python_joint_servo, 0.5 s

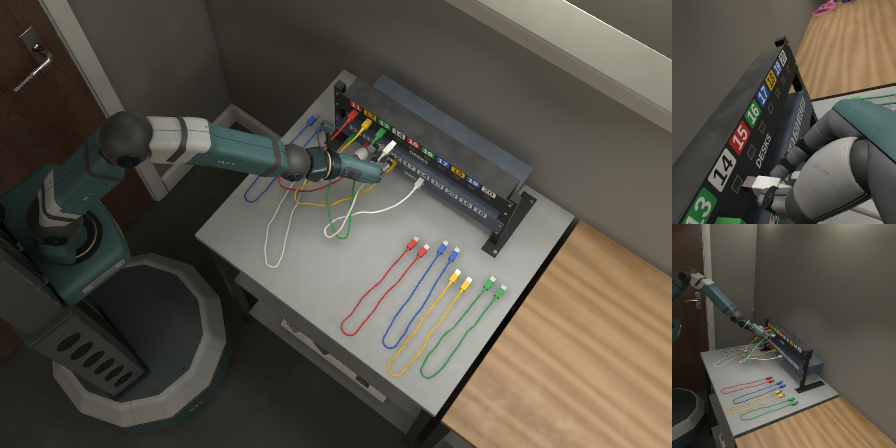R joints 31 35 96 -14 79, 704 -339 1009, 86 17 -47, 12 -98 -14, 3, tips 16 34 125, 16 59 126, 7 45 62. Torso joints 573. Base. Camera 111 -866 2480, 25 29 -92, 75 -67 -1
arm.servo_j([0.534, 0.604, 1.684, -0.241, 1.373])
arm.gripper.move(0.003)
arm.move_thumb(0.016, 0.034, 0.125)
arm.move_index(0.016, 0.059, 0.126)
arm.move_middle(0.007, 0.045, 0.062)
torso.move(0.573)
base.move(0.000, 0.000, 0.000)

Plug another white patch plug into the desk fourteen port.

arm.servo_j([0.533, 0.612, 1.662, -0.232, 1.305])
arm.gripper.move(0.000)
arm.move_thumb(0.017, 0.043, 0.122)
arm.move_index(0.017, 0.050, 0.123)
arm.move_middle(0.006, 0.045, 0.063)
